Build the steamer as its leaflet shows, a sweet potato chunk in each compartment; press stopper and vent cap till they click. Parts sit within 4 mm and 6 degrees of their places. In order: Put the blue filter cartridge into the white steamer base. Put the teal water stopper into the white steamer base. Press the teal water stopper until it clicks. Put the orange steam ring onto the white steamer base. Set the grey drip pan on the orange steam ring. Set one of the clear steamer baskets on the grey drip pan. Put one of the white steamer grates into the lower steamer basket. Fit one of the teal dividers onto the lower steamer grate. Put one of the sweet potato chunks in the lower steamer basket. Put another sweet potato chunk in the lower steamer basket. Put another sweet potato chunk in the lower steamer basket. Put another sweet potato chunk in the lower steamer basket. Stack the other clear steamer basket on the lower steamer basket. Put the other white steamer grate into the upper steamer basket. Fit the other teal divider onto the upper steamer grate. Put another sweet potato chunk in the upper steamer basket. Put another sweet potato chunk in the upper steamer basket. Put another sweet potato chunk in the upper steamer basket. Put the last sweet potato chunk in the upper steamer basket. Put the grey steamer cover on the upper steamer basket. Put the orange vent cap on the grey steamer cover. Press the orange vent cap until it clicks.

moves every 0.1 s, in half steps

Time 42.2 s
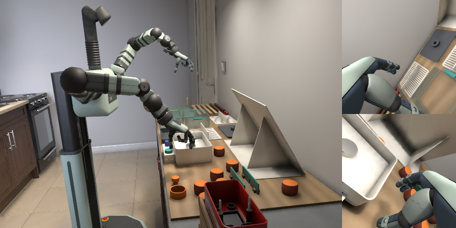C513 R503583485500600500600501495063t512501605i520577605m505577605r491533555e417514462 L515523643500600500400500507080t513511603i520411604m506411605r492467556e437480684

R488520403498522499500
R488520403500524500500
R487520405500524500500
R488520403498522499500
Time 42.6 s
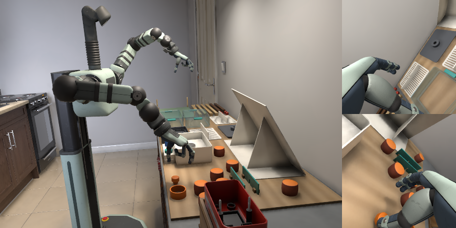C513 R501588463500600501597500477063t512501605i520577605m505577605r491533555e411520460 L515523643500600500400500507080t513511603i520411604m506411605r492467556e437480684

R489520406498522499500
R488520410499522502500
R489516426497518500500
R492510445498514499500
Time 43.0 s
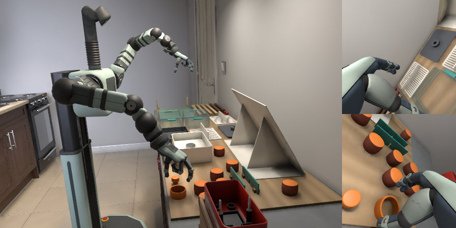C513 R499593443500600500593500462063t512501605i520577605m505577605r491533555e411521460 L515523643500600500400500507080t513511603i520411604m506411605r492467556e437480684

R495504472
hold
R497496500
hold
